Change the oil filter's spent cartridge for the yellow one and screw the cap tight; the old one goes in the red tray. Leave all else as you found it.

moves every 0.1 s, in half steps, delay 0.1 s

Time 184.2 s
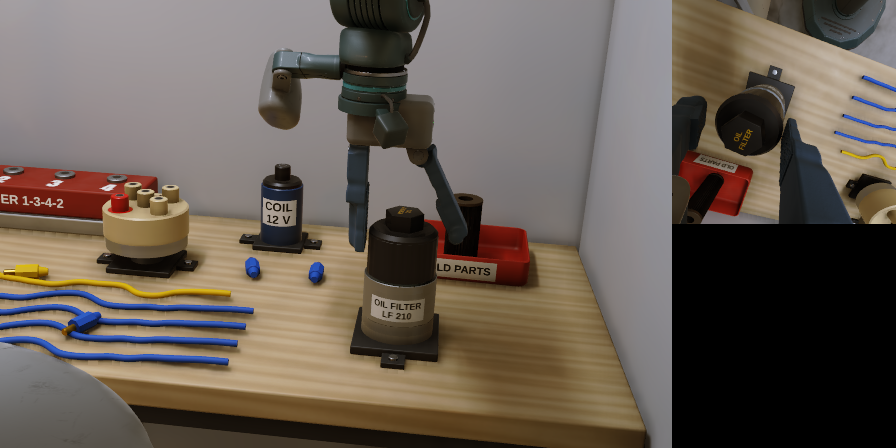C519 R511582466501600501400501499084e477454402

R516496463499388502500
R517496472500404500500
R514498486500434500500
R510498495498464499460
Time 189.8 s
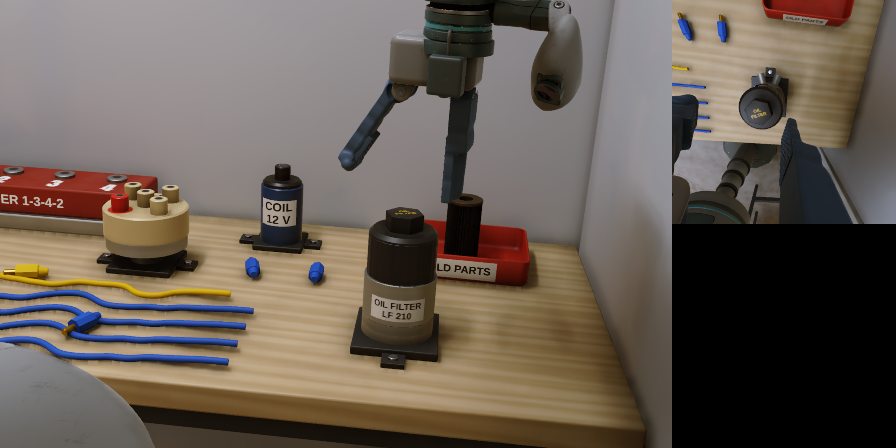C519 R529564461501600503595500468090e482448393

R474454462519476484500
R474460462519476484500
R475464465517478485500
R479468470514482486500
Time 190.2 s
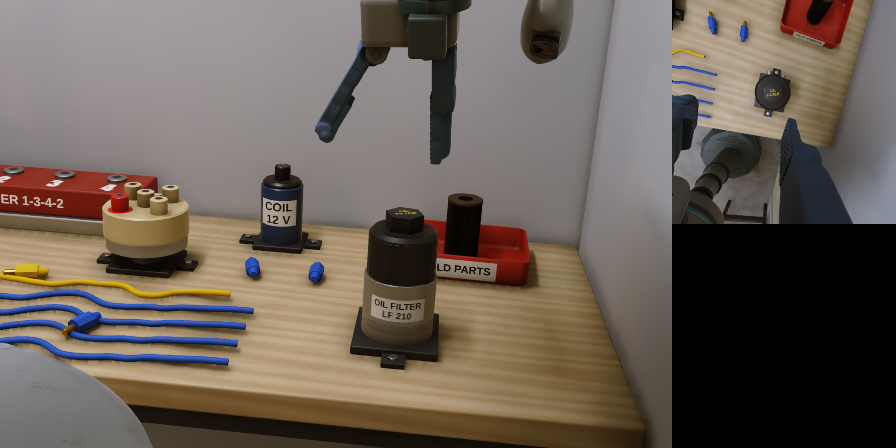C519 R524553453511598519598492484090e473433379

R485478479508488490500
hold
hold
R498498499
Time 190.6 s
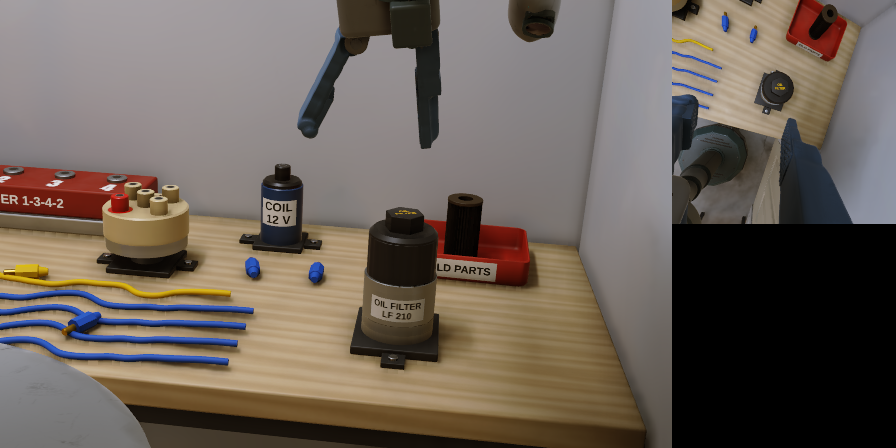C519 R521549449516595526599486492090e468428371

hold
hold
hold
hold
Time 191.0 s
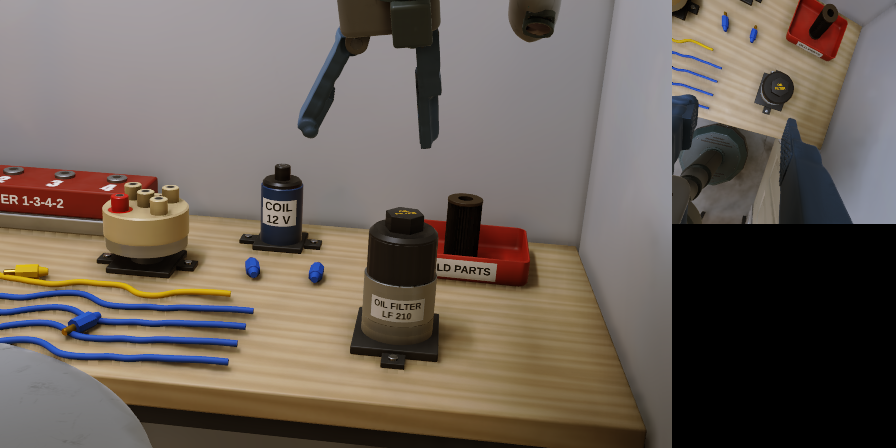C519 R521549449516595526599486492090e468428371

hold
hold
hold
hold
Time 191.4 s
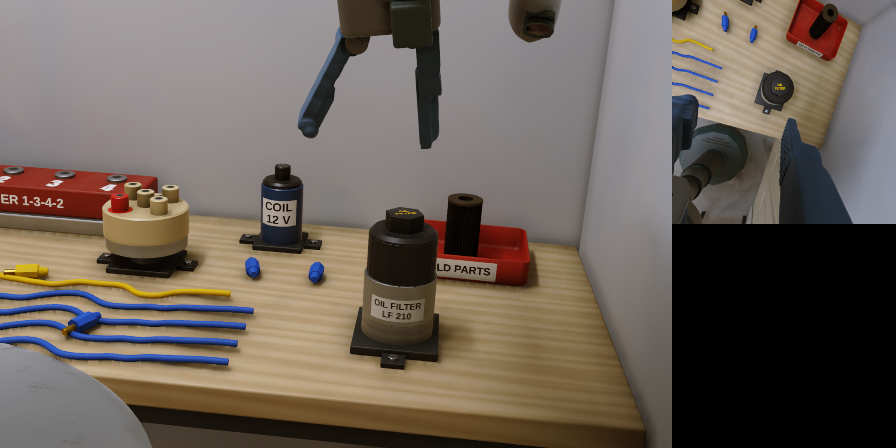C519 R521549449516595526599486492090e468428371

hold
hold
hold
hold
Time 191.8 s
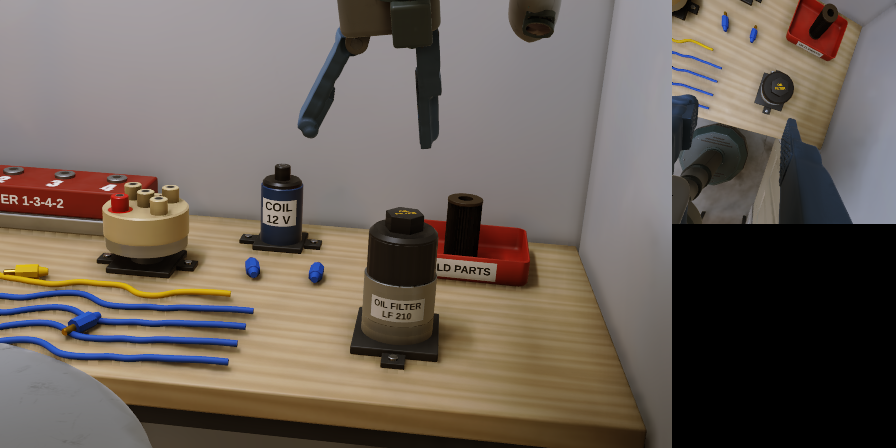C519 R521549449516595526599486492090e468428371

done
